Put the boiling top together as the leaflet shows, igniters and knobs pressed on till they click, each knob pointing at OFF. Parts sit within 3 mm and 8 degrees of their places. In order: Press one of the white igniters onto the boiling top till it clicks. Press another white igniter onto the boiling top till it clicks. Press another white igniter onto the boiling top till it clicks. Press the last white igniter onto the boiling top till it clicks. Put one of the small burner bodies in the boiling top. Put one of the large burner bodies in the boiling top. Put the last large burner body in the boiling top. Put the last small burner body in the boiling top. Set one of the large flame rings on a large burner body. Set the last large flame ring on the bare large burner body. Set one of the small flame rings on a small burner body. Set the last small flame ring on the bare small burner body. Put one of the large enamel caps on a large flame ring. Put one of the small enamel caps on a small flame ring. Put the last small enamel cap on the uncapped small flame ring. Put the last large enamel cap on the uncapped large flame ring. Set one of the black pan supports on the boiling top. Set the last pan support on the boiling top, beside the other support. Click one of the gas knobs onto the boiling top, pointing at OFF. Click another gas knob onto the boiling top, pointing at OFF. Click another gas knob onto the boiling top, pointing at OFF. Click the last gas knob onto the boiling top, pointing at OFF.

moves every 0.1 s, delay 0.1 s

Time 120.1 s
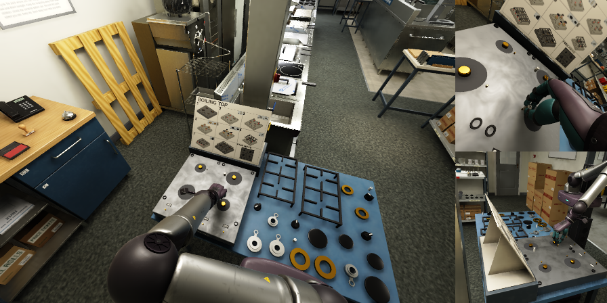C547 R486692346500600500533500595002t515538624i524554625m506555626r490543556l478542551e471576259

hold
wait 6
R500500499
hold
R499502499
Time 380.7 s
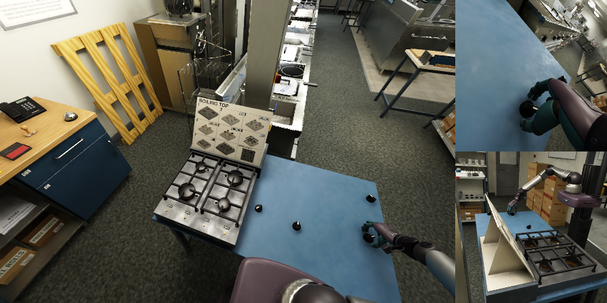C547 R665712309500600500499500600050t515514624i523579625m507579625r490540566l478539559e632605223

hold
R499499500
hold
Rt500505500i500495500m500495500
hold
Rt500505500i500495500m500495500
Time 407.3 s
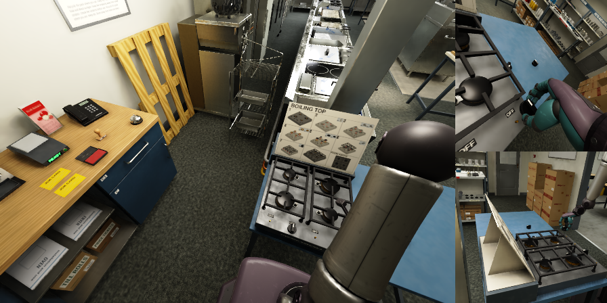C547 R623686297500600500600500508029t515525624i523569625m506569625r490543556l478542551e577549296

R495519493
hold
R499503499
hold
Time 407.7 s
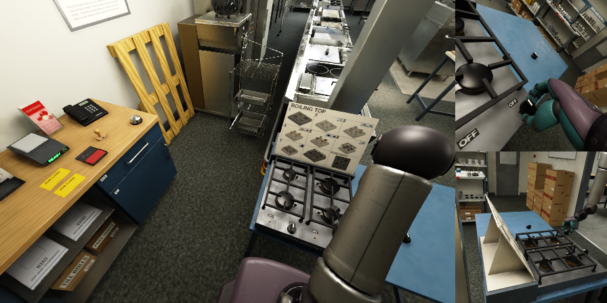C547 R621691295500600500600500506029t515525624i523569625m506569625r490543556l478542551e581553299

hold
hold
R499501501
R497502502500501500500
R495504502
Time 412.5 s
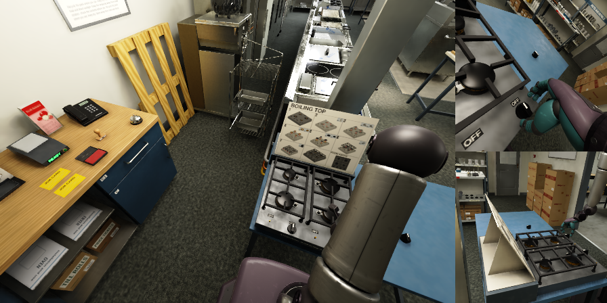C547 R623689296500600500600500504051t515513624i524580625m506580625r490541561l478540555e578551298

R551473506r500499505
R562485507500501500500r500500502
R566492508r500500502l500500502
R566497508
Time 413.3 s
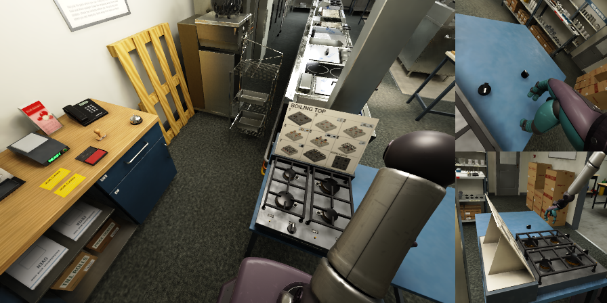C547 R666682303499600499600501502051t515514624i524579625m506580625r490540566l478539560e588556297

R566503508
R565506508501501499500
R565510507
R563516508500502500500
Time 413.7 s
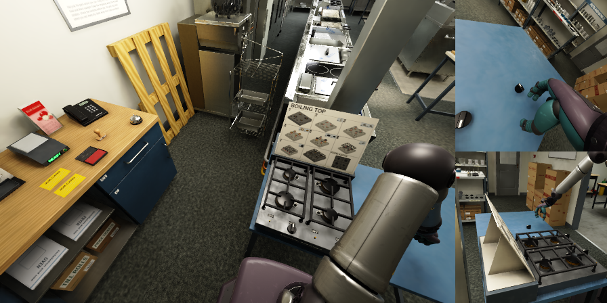C547 R689684306499600500600501501051t515514624i524579625m506580625r490540566l478539560e597568300

R560522507
R550533507
R538540505501501499500
R523540503
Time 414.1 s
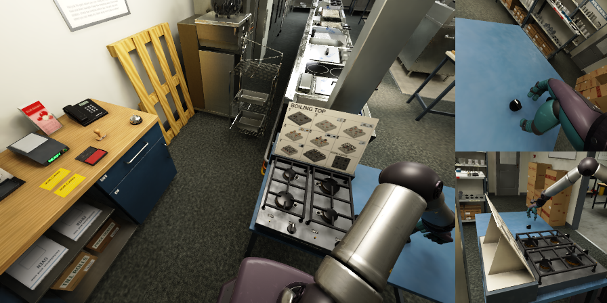C547 R704693308499600499600501500051t515514624i524579625m506580625r490540566l478539560e607587302

R510533501
R502520500
hold
R499502499
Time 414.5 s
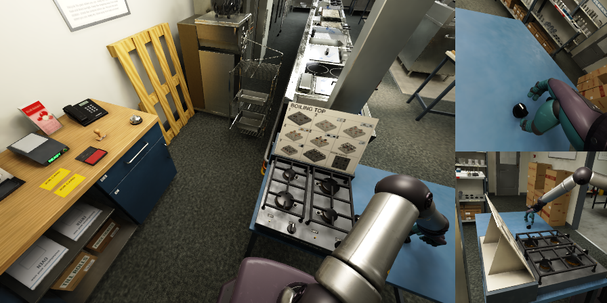C547 R707702308499600500600501499051t515514624i524579625m506580625r490540566l478539560e610595301

hold
hold
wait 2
R498499500
hold
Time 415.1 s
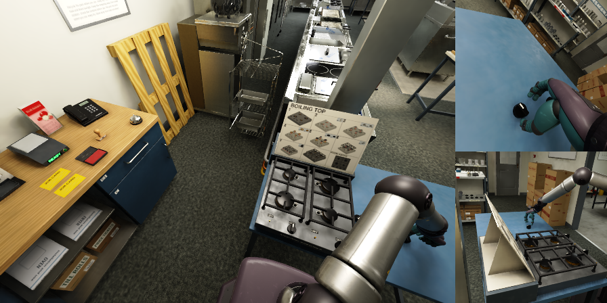C547 R707703308499600500600501499051t515514624i524579625m506580625r490540566l478539560e610596301

hold
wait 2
R499503499
R499509499500500499500
R500516499
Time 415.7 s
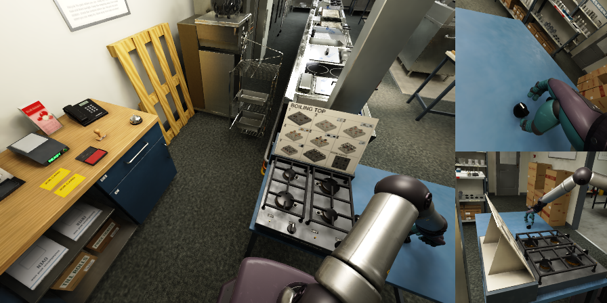C547 R707703309500600500600500499051t515514624i524579625m506580625r490540566l478539560e610596301

R500521500
R500521500
R500517500
R499510499
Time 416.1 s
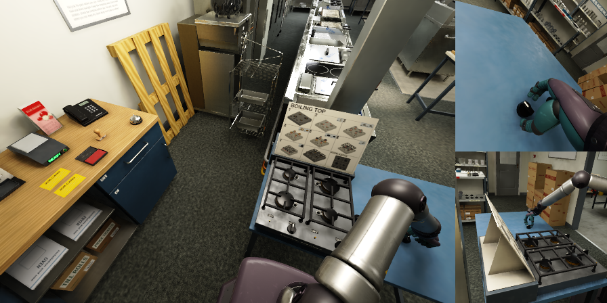C547 R707710309500600500600500499051t515514624i524579625m506580625r490540566l478539560e611602302

hold
hold
hold
Rt500505500i500495500m500496500
hold
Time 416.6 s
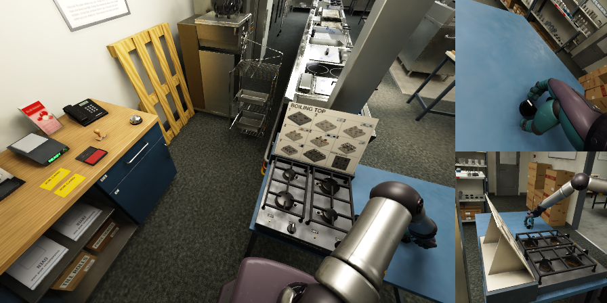C547 R707712309500600500600500499050t515514624i524579625m506579625r490540566l478539560e612603302

Rt500505500i500495500m500496500
Rt500504500i500495500m500496500
Rt500504500i500495500m500496500
Rt500504500i500495500m500496500
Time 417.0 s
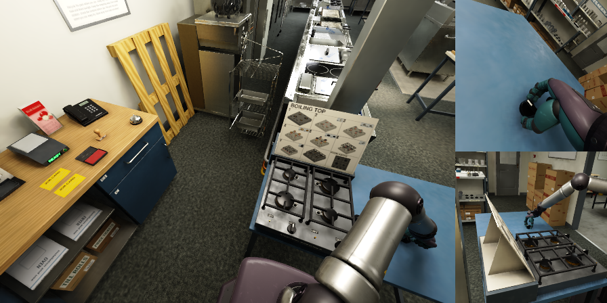C547 R707712309500600500600500499038t515520624i524572625m506574625r490540566l478539560e612603302

Rt500504500i500495500m500496500
Rt500501500i500498500m500496500
Rt500499500i500501500m500496501
Rt500501500i500499500m500501501
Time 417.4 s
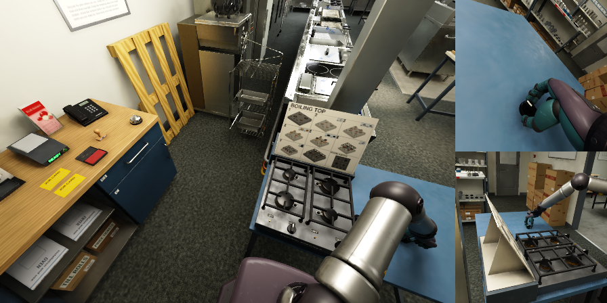C547 R707712309500600500600500499033t515521625i524569626m506569625r490540566l478539560e612603302

Rt501512498i499494499m500498499r500500499l501500499
Rt502519495i499491498m500494497r500500497l501500497
R499498500t501515496i499493498
R499489500t501515497i499491498m500493498r500500497l501500497
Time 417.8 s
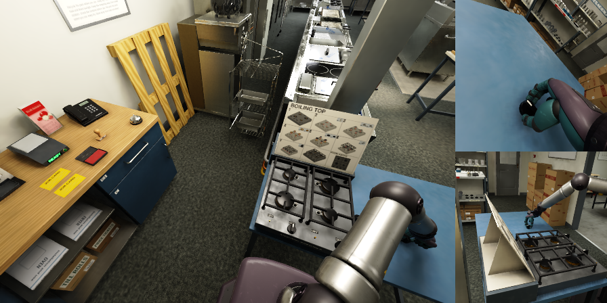C547 R707712309500600500600500499030t515524624i524569626m506569625r490540564l479539557e612603302

R497477500t501516496i499490497r500500497l501500497
R491460500t502517496r500500497
R481449501m500493497r500500497l500500498
R467445502500499500500t503518495r500500497l500500498
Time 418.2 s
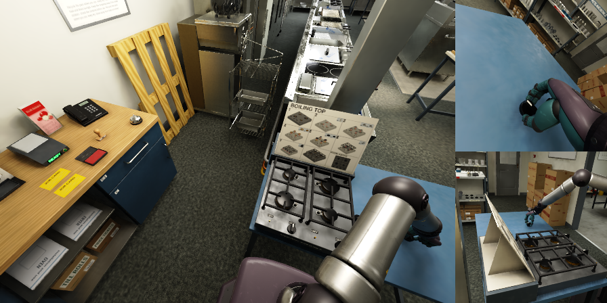C547 R705701309501600500600499499029t514524624i524568625m506568625r491540560l479539554e609593302

R454449503t503519495i498489498m500492497l500500498
R443458504t503522494i498488497m500491497r499501498l500501498
R437466505t503523493i498487497
R432474506r500501498
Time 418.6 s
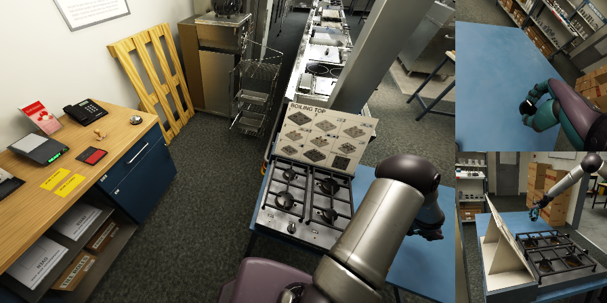C547 R688686310501600500600499500029t515525624i524568625m506568625r490541558l479540552e597573304

R430481506r500501499l500501499
R428486506m499490497
R428490505
R428493505i498486496r500501499l500501500
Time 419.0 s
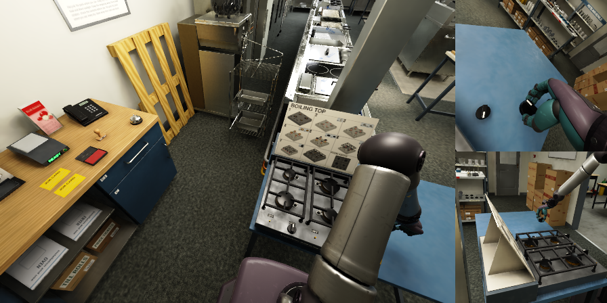C547 R665680312501600500600499500029t515525624i524569626m506568625r490542557l478541551e579562307

R428496505
R428498505500499501500
R428499505
R428500505
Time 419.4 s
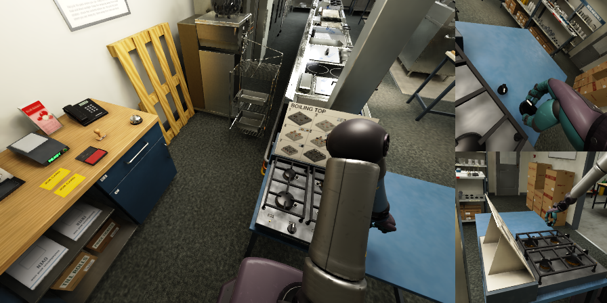C547 R641679314500600500600500501028t515525624i524569626m505568625r490542556l478542551e561557309

R428500506
R428500506
R428500506
R429500505
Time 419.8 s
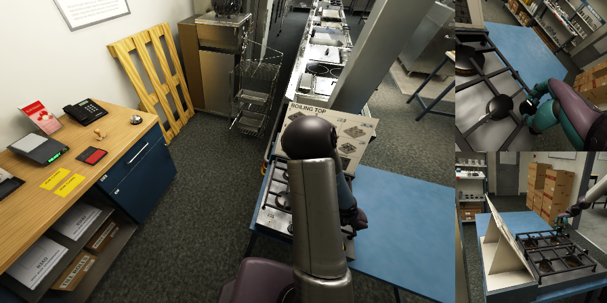C547 R616679316500600500600500501028t515525624i524569626m505568625r490542556l478542551e534558311

R429500505e396531482
R429501505499499500500e394539471
R428501506e396543458
R428502506e406543446
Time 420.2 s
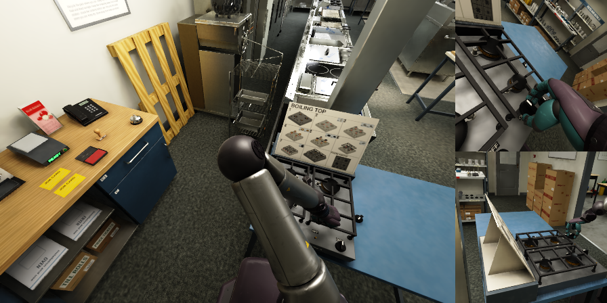C547 R592680318500600500600500501028t515525624i524569625m505568625r490542556l478542551e500570302

R429503505e419542438
R429506505e432539433
R430508506e444536432
R432513506e458533438
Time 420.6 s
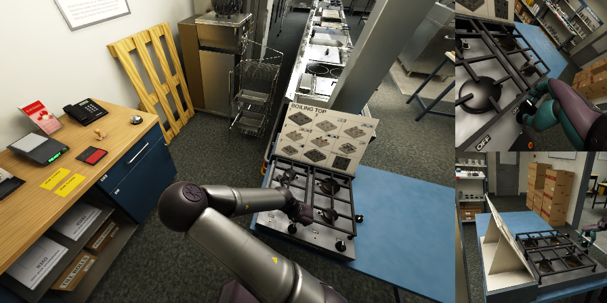C547 R568681320501600500600499501028t515525624i524569626m505568625r490542556l478542551e475583280

R438517505e468530446
R455522503e481525467
R474524501e490520485
R490518500
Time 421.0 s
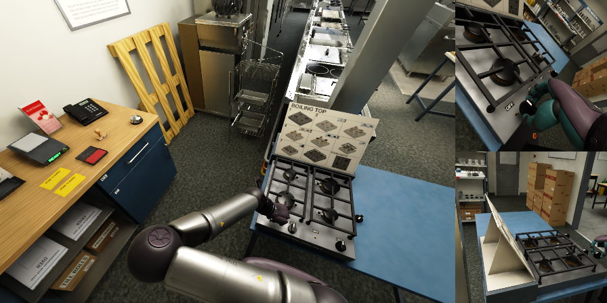C547 R551688322501600500600499501028t515525624i524569626m505568625r490542556l478542551e467593267

R497510500
Rt504523493m500492497r499501500
hold
hold
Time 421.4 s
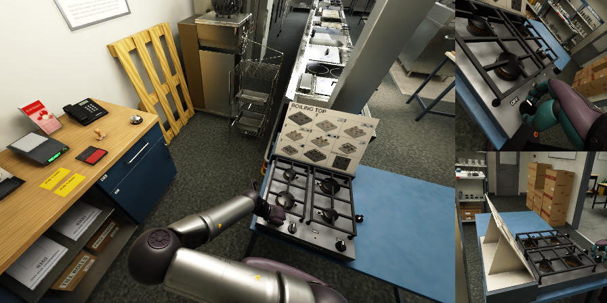C547 R550690322500600499600500502028t515525624i524569626m506568625r490543556l478542551e466594267

hold
hold
R503500499
hold
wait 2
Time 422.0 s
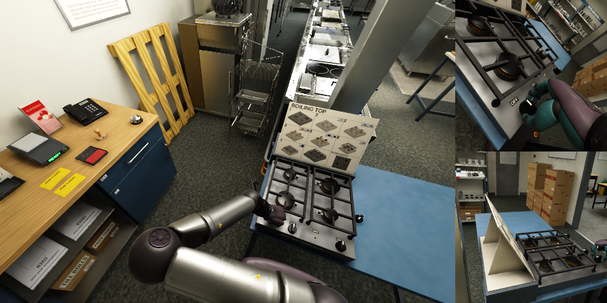C547 R551690322500600499600500502028t515525624i524569626m506568625r489543556l478542551e467594267

hold
R501501500501501500500
R501502500501503500500t503523493i497485495
R501503500500505500500
R502503500500506500500
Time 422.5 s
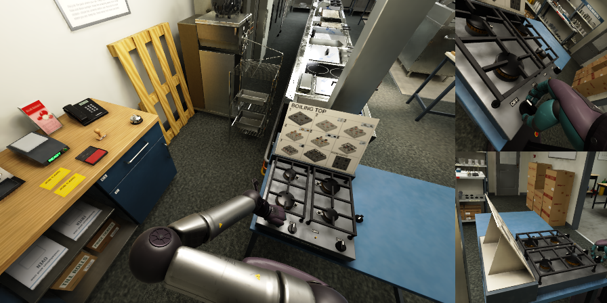C547 R551691322500600500600500499028t515525624i523569625m505568625r489543556l478542551e467595268

R502503500500505500500
R502504500500504500500
hold
R501502499
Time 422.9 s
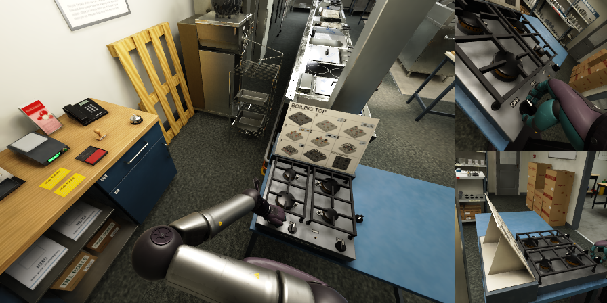C547 R551692322500600500600500494029t515525624i523569625m505568625r489543556l478542551e467597269

hold
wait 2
Rt502523493m501492498
R499500499
R499502499
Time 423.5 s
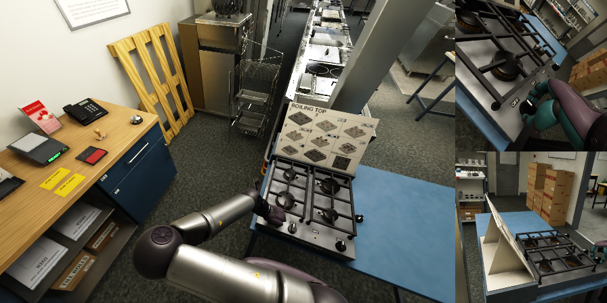C547 R551693322500600500600500493029t515525624i523569625m506568625r489543556l478542551e467597269

R499504499
R500506500
R501506500
R501507500501500501500
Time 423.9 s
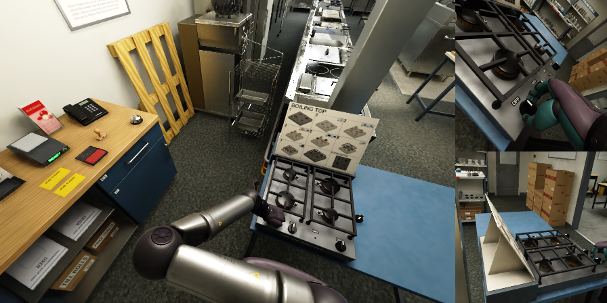C547 R550694322500600500600499494029t514525624i523568625m506568625r489543556l478542551e466598269

R501506499
R501505499
R500503499
hold
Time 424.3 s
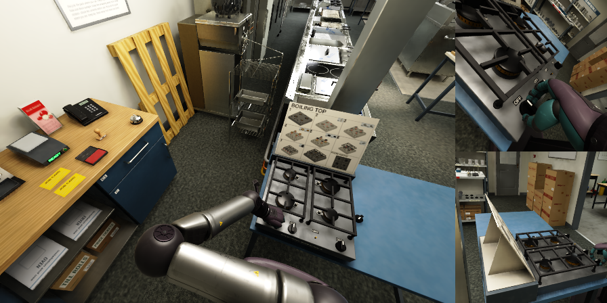C547 R551696322500600500600500493029t514525624i523568625m506568625r489543556l478542551e467599270

hold
R501501499t503527491i499485496m499488495
R501503499t504534487i498482494m499485493
R501505499
R501507499t505536486i497480494m500484494
